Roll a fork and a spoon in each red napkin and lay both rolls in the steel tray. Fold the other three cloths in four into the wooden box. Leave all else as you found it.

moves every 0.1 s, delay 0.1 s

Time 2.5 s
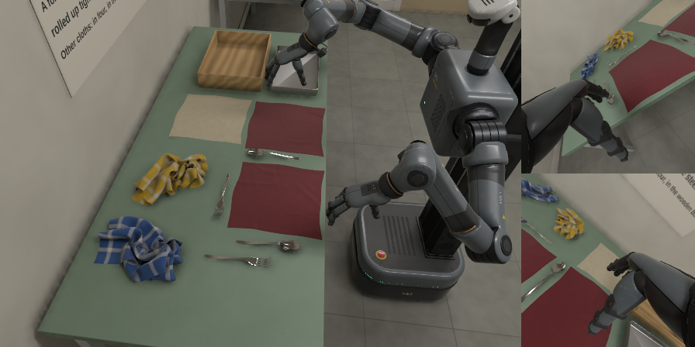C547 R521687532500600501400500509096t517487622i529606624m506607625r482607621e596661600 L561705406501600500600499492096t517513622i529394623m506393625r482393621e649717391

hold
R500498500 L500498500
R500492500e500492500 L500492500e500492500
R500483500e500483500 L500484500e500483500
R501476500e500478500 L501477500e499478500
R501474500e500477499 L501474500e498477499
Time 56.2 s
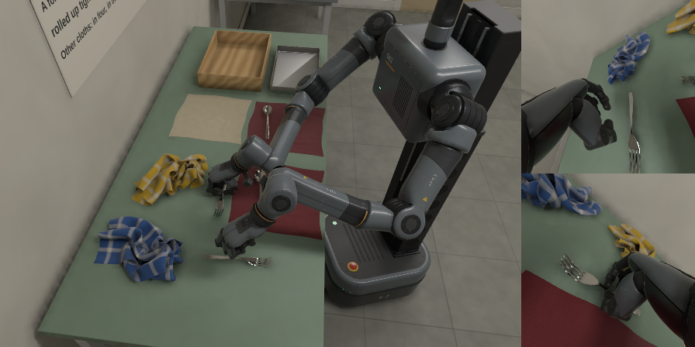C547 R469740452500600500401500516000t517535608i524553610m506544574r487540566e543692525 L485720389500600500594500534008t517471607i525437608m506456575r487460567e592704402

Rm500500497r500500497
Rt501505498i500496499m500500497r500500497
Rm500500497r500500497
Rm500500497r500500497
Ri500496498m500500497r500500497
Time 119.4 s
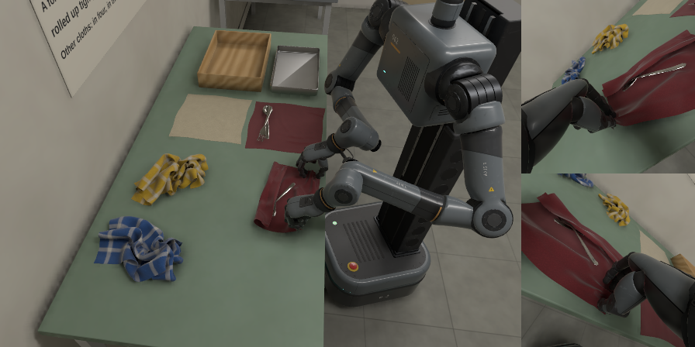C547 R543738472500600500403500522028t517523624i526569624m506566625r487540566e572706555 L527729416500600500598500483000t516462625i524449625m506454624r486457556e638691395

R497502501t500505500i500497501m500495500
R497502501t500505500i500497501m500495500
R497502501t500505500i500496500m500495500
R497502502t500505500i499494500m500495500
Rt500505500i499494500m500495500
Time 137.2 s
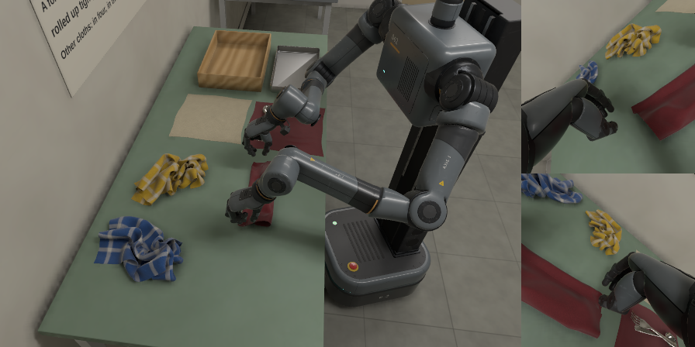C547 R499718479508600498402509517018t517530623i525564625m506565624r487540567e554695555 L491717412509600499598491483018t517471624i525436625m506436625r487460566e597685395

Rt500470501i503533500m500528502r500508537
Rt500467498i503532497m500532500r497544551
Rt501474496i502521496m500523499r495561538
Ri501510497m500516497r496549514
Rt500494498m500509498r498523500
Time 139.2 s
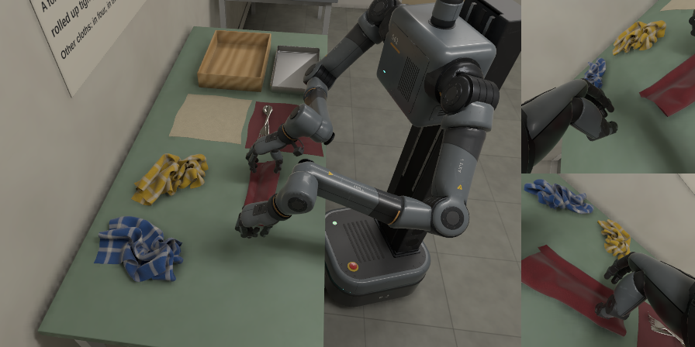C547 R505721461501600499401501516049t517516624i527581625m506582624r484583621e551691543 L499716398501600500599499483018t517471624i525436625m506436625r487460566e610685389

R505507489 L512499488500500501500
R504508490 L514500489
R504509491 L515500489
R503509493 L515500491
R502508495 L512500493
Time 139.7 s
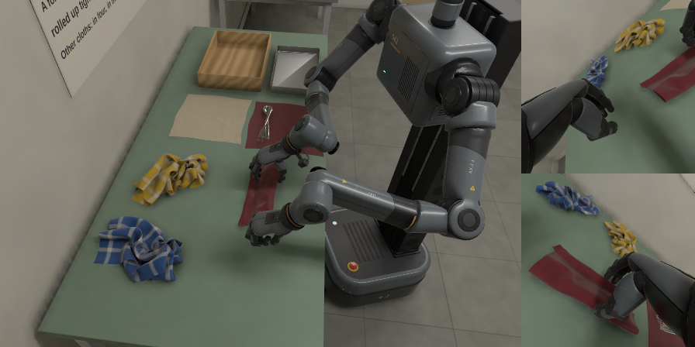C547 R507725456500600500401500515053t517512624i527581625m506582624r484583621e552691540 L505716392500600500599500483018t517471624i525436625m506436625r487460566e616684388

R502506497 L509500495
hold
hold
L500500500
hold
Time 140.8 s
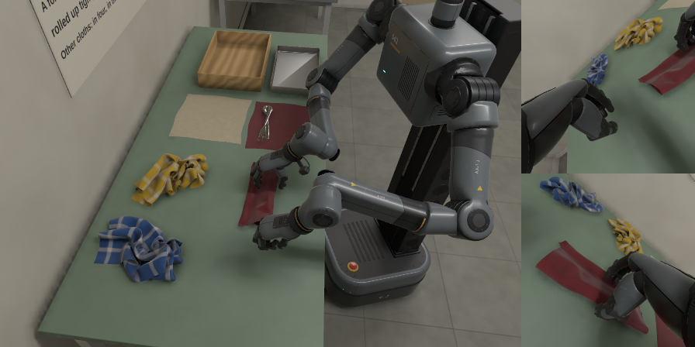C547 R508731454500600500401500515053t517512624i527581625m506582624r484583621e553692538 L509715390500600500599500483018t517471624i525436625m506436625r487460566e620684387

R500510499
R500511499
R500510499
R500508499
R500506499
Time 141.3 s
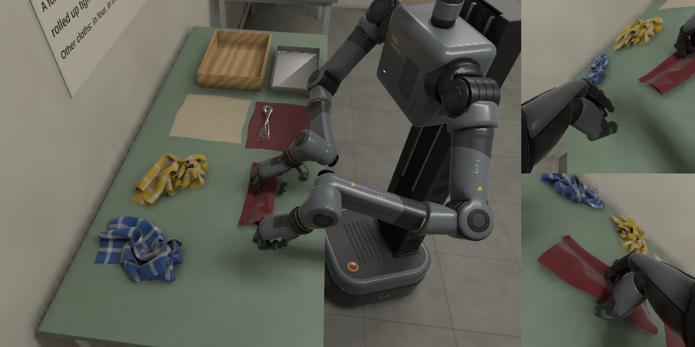C547 R508736453500600500401500515053t517512624i527581625m506582624r484583621e554693538 L509715390500600500599500483018t517471624i525436625m506436625r487460566e620684387

hold
hold
R500500501
R499500501t500505500i500495500m500495500r500495500
R498500501
Ri500495500m500495500r500495500
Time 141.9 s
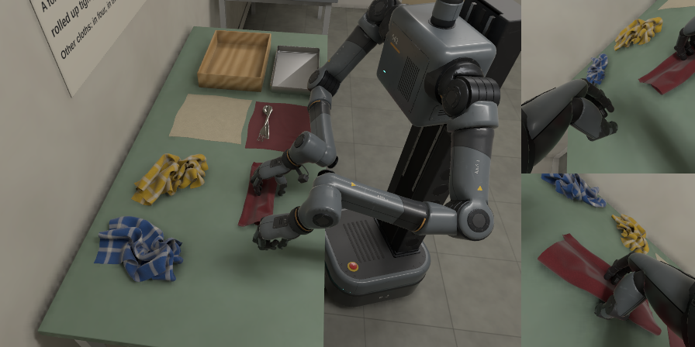C547 R507737453500600499401500515048t517514624i526579625m506579625r484580621e554693538 L509715390500600500599500483018t517471624i525436625m506436625r487460566e620684387

Rt500504500i499494500m500495500r500495500
Rt500504500i499494500m500495500r500495500
Rt500504500i499494500m500495500r500495500
Rt500504500i499493500m500495500r500495500
Rt500505500i499494500m500495500r500495500
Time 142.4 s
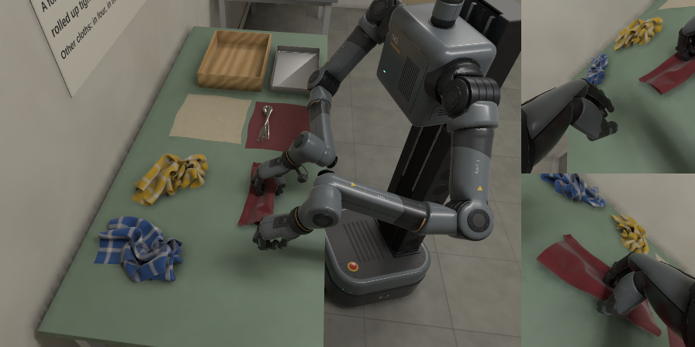C547 R507737453500600499401500515032t517520624i525569625m506571625r485571621e554693538 L509715390500600500599500483018t517471624i525436625m506436625r487460566e620684387

Rt500505500i499493500m500495500r500495500
Rt500505500i499493500m500495500r500495500
Rt500505500i499493500m500495500r500495500
Rt500505500i499493499m500495500r500494500
Rt500506499i499493499m500495500r500494500
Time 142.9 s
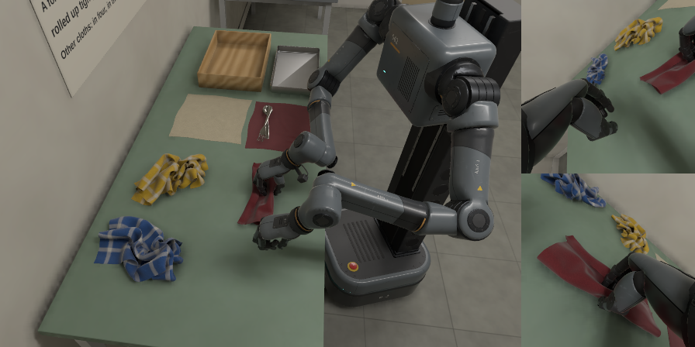C547 R507737453500600499401500515018t517527624i525559625m506563625r486564621e554693538 L509715390500600500599500483018t517471624i525436625m506436625r487460566e620684387

Rt500506500i499493500m500495500r501494500
Rt500506500m500495500r501494500
Rt500506500i499492498m500495500r501494499
Rt500504499m500495500r501493499
Ri500495499m500494500r501493499
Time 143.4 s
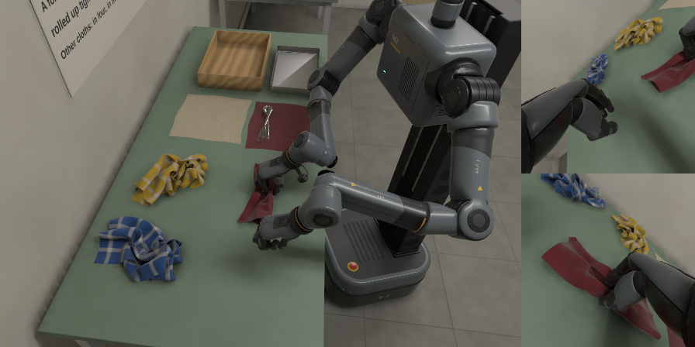C547 R507737453500600499401500515009t516528625i524553626m506555625r487556621e554693538 L509715390500600500599500483018t517471624i525436625m506436625r487460566e620684387

Ri500497499m500494500r501494499
Rm500494499r501494499
Rt501512498i500495499m500498499
Rt502518496i499493497m500498498
Rt502523494i499490496m500496497
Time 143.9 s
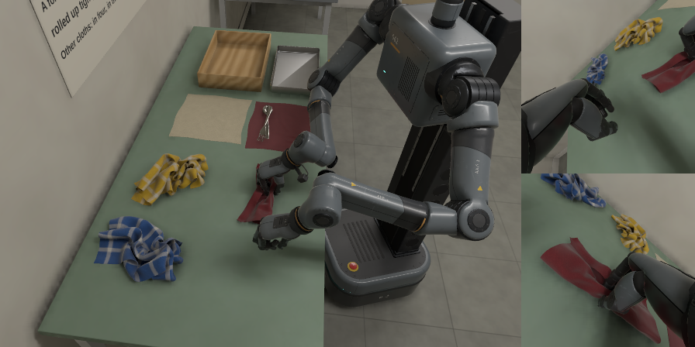C547 R507737453500600499401500515008t516527625i524551625m506551625r487550621e554693538 L509715390500600500599500483018t517471624i525436625m506436625r487460566e620684387

hold
Rm500496498
hold
hold
hold
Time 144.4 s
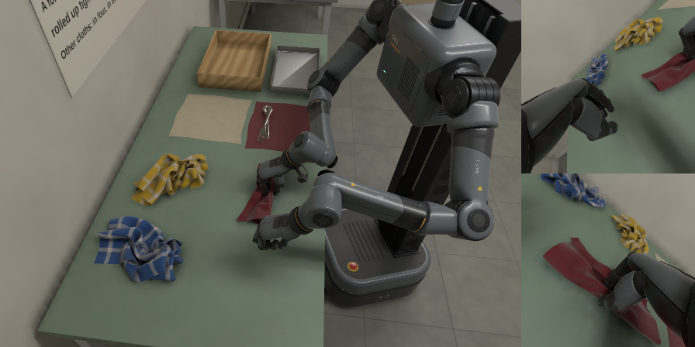C547 R507737453500600499401500515006t516528625i524552625m506551624r487550621e554693538 L509715390500600500599500483018t517471624i525436625m506436625r487460566e620684387

hold
Rr500498499
Rr500498499
hold
hold
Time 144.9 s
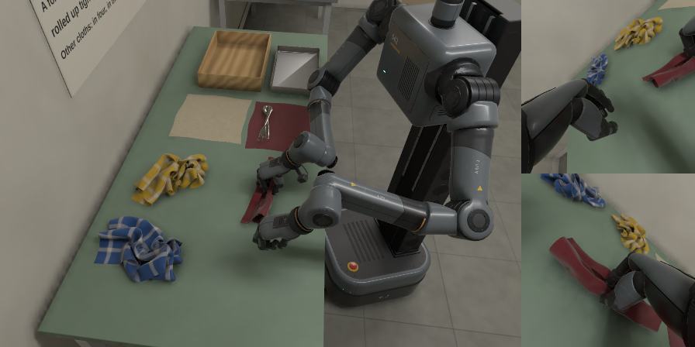C547 R507737453500600499401500515000t516533624i524550625m506550624r487549621e554693538 L509715390500600500599500483018t517471624i525436625m506436625r487460566e620684387

hold
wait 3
R500498500t502514496i499492497m500498499
R500497500t502513496i499493497
R500495500t502511497
R500494500
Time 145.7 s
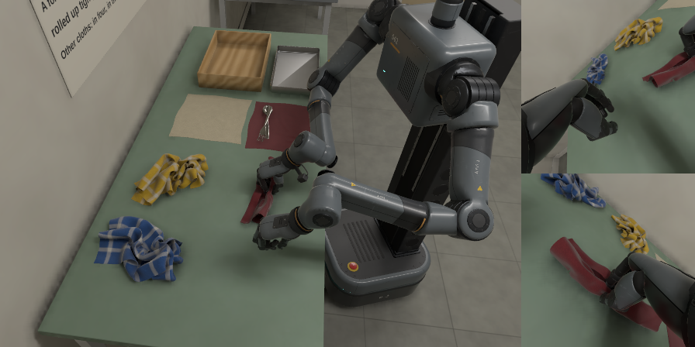C547 R507737453500600499401500515000t516533624i524550625m506550624r487549621e554693538 L509715390500600500599500483018t517471624i525436625m506436625r487460566e620684387

R500493500t502510497i499494498m500498499
R500492500
R499491500e495496500
R499490501t501509498m500499500r500499500
R499489501
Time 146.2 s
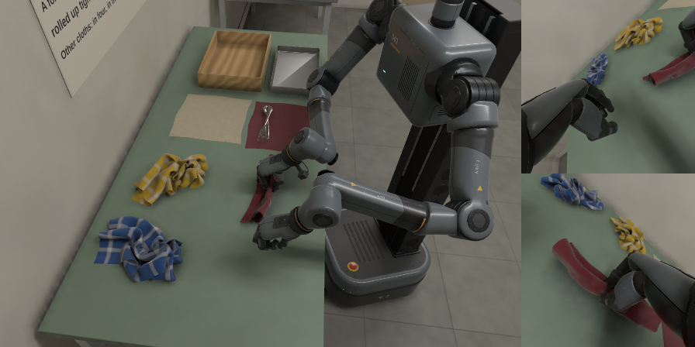C547 R507733453500600499401500515000t516533624i524550625m506550624r487549621e553692538 L509715390500600500599500483018t517471624i525436625m506436625r487460566e620684387

R500488501
R500486501m500498499r500498499
R500486501
R500487501
R500487501
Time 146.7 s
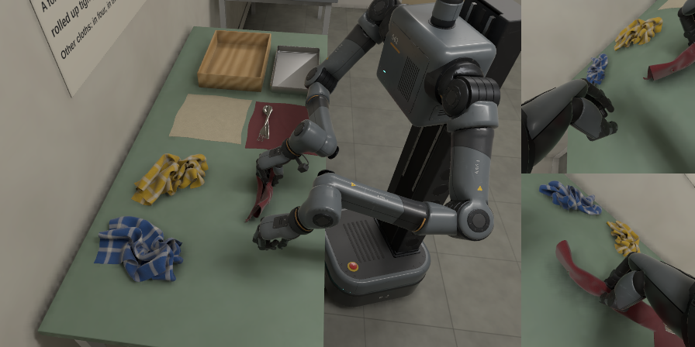C547 R507726454500600499401500515001t516533624i524550625m506550625r487549621e552691538 L509715390500600500599500483018t517471624i525436625m506436625r487460566e620684387

R500487501
R500487501
R500489501
R500492501
R500496500
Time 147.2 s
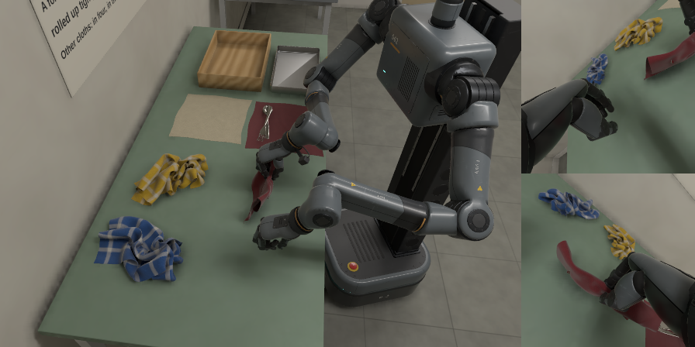C547 R506720454500600499401500515001t516533624i524550625m506550625r487549621e551690537 L509715390500600500599500483018t517471624i525436625m506436625r487460566e620684387

hold
hold
hold
hold
hold
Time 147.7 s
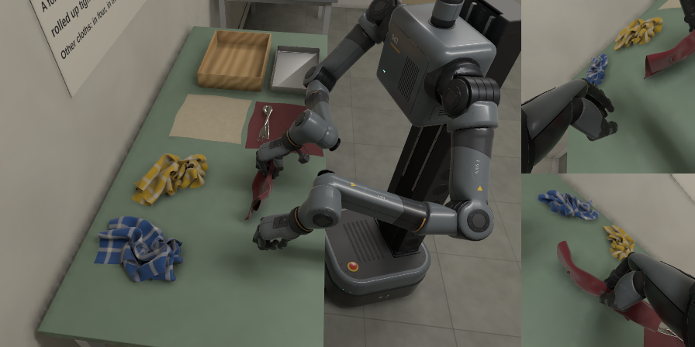C547 R506719454500600499401500515001t516533624i524550625m506550625r487549621e551690537 L509715390500600500599500483018t517471624i525436625m506436625r487460566e620684387

hold
hold
hold
hold
hold
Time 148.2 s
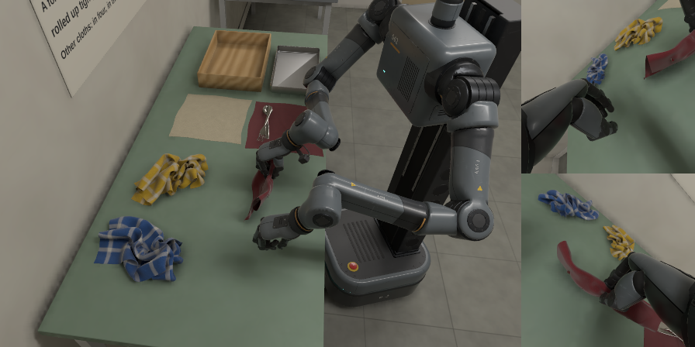C547 R506719454500600499401500515001t516533624i524550625m506550625r487549621e551690537 L509715390500600500599500483018t517471624i525436625m506436625r487460566e620684387

hold
hold
hold
hold
hold
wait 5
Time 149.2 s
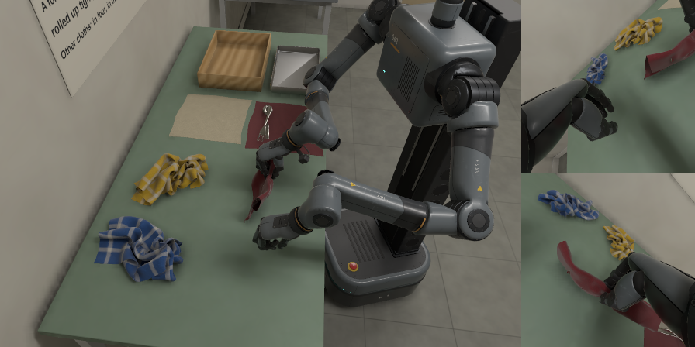C547 R506719454500600499401500515001t516533624i524550625m506550625r487549621e551690537 L509715390500600500599500483018t517471624i525436625m506436625r487460566e620684387

hold
hold
hold
hold
hold
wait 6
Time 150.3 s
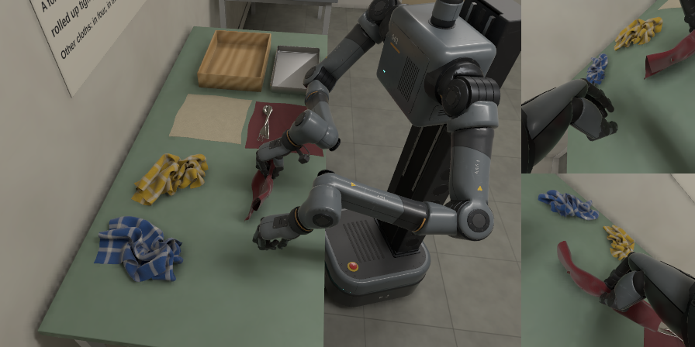C547 R506719454500600499401500515001t516533624i524550625m506550625r487549621e551690537 L509715390500600500599500483018t517471624i525436625m506436625r487460566e620684387

R500497502
R500494505500498500500
R501491507500496500500e495498510
R501489509500496500500e490493514
R501488510500496500500e487490515
R501489510501496500500e490493514
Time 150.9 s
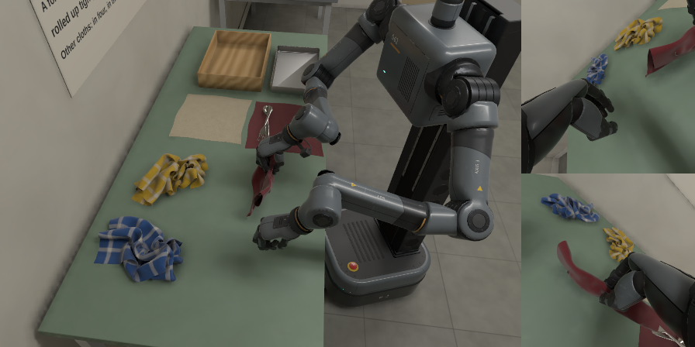C547 R507715457500600499401500510001t516533624i524550625m506550625r487549621e547688543 L509715390500600500599500483018t517471624i525436625m506436625r487460566e620684387

R500490508501496500500
R500493505500497500500
R500496503
hold
hold
